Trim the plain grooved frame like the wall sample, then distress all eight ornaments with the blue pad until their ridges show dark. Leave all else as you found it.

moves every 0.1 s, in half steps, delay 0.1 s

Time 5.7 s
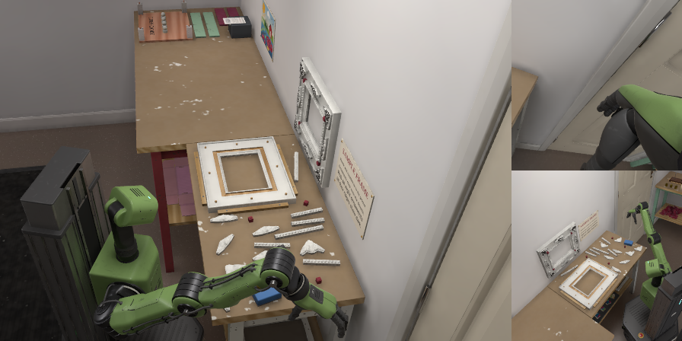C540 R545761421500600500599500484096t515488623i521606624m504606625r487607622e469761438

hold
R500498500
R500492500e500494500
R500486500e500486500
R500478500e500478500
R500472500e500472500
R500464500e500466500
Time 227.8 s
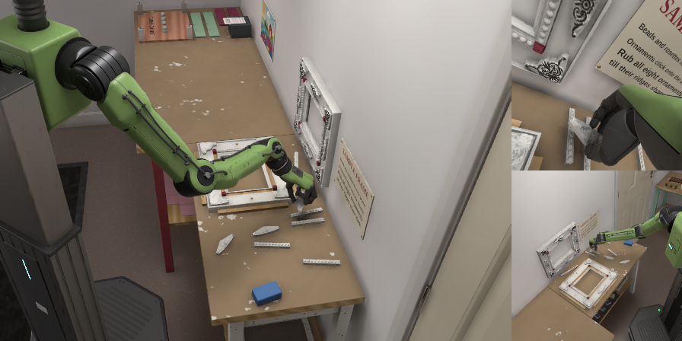C540 R543772553504600497600496495023t515528624i523567625m506566625r490542556e464708502

B509501573
B508500566
B507500556
B505500542
R490514512 B503500526
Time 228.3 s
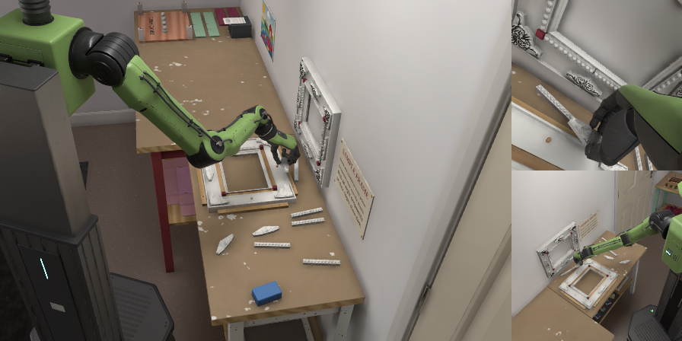C540 R531771593505600497599496516023t515528624i523567625m506566625r490542556e466708527

R488512511
R489512509
hold
hold
hold
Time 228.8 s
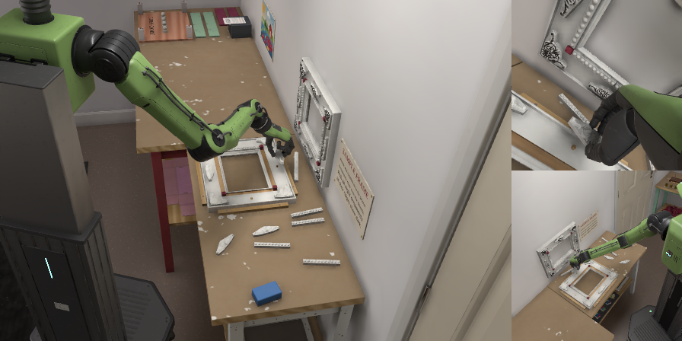C540 R529771598505600497598496519023t515528624i523567625m506566625r490542556e466708529

hold
hold
hold
R481536515501498501500
R477558519502494504500
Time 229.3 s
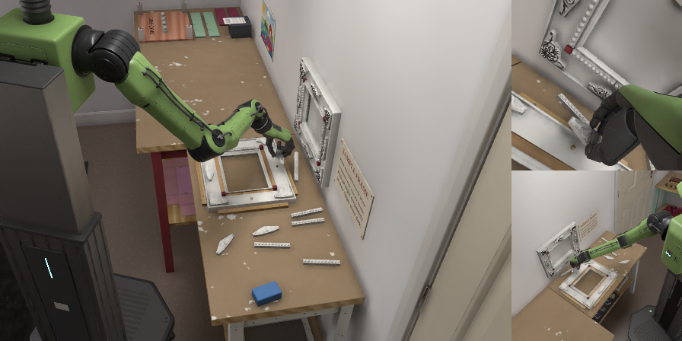C540 R529771598505600497598496519023t515528624i523567625m506566625r490542556e465708529

R477564519502494504500
R482550519500496503500
R484534515
hold
hold
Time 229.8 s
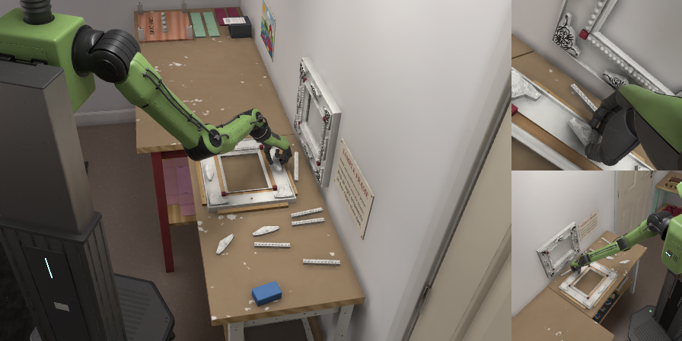C540 R527781599501600498597500523023t515528624i523567625m506566625r490542556e463710532

R491514513
R495516514
R494518516
R491518513
R488518510
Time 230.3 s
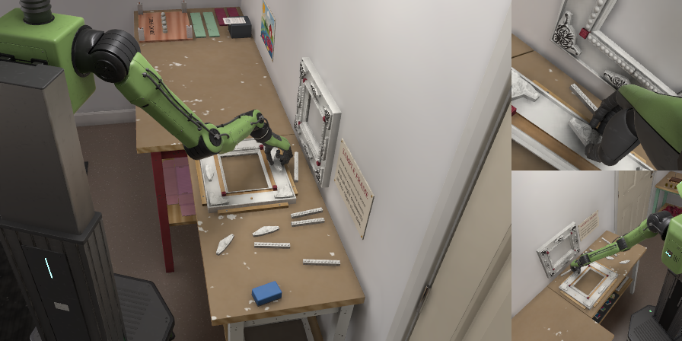C540 R528782599501600498597500523023t515528624i523567625m506566625r490542556e463710533

R488516510
R488516513501502499500
R488516513
hold
hold
